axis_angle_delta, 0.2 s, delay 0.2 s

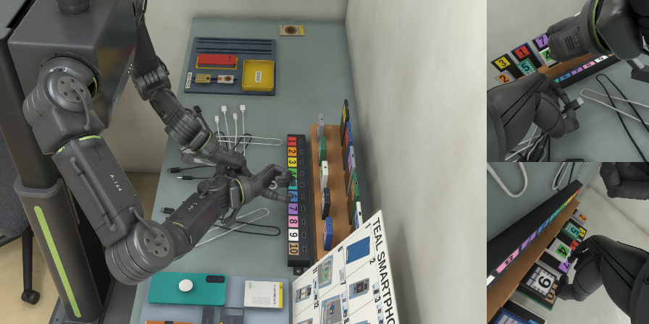R 522 -75 106, 98 -11 -14, 11 99 0, 14, tips 14 21 90, 14 58 91, 5 36 63, -9 33 55, -18 32 50. L 379 -30 48, 22 -28 -94, -97 -13 -18, 4, tips 15 -26 91, 16 -49 92, 5 -37 56, -8 -35 50, -18 -34 45. Base. Camera 492 -991 1109, -7 70 -71, 99 11 0

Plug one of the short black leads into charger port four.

right position: 0.0 0.0 0.0; gripper: 1.4; thumb: 0.0 0.0 0.0; index: 0.0 0.0 0.0; middle: 0.0 0.0 0.0; ring: 0.0 0.0 0.0; little: 0.0 0.0 0.0
left position: 1.5 1.4 0.9; rotation: 0.66 -0.45 -0.60 20.6; gripper: 0.0; thumb: 0.0 -0.5 -0.2; index: 0.0 0.5 -0.3; middle: 0.0 0.0 -0.2; ring: 0.0 -0.1 -0.2; little: 0.0 -0.1 -0.1
base: 0.0 0.0 0.0
